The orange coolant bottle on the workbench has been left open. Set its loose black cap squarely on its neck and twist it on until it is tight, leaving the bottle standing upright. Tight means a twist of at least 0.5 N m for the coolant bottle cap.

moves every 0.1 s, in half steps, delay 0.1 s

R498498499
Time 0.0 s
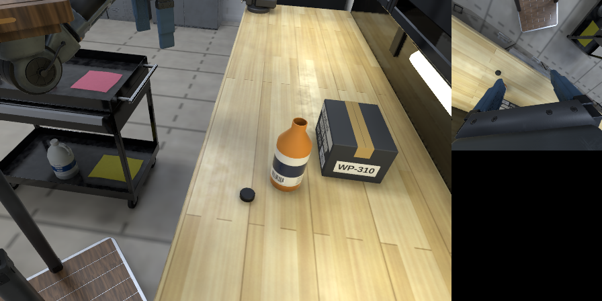C542 R466564401499600500440499580094e442537481

R507504495
R520512487
R542532474499498497500
R563554462
R575570456500498500500
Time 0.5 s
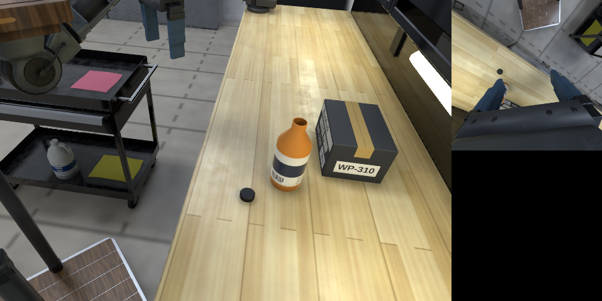C542 R473570397500600500440500580094e445539479

R576578457500496500500
R574582458
R571582459499498497491
R570584461499498497500
R569586462498496499481
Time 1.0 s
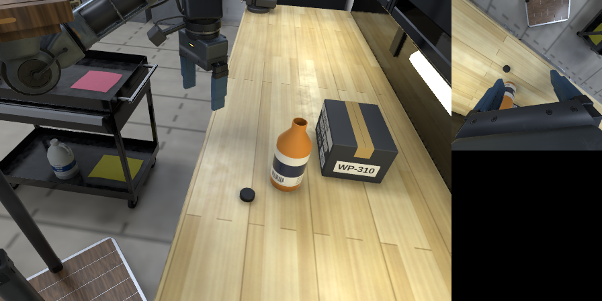C542 R493592386500600500438500578094e460549469

R567590463
R565592462501498498472e541546462
R562592463501496498500
R560592467499496497484
R554594471
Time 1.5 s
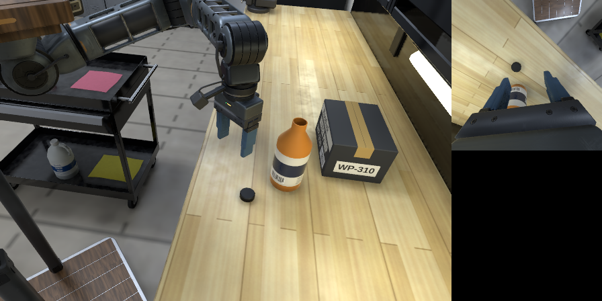C542 R511617377499600500435499576065e472562459

R545590475499498497500e526554468
R531572482e518540477
R516546490500498500500e511530487
R504524495e504518495
Re500504500
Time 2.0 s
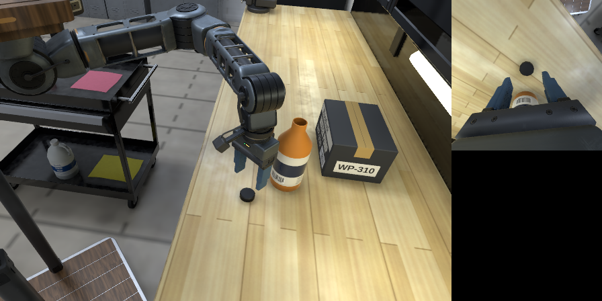C542 R520636372499600500434500575062e479575452

hold
hold
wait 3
R496494500
hold
hold
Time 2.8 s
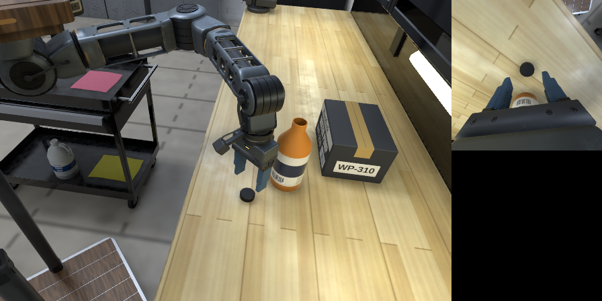C542 R520637372500600500434500575062e479575452

hold
R498514499
R496534498500500500496
R496548500
R497550501501500498492
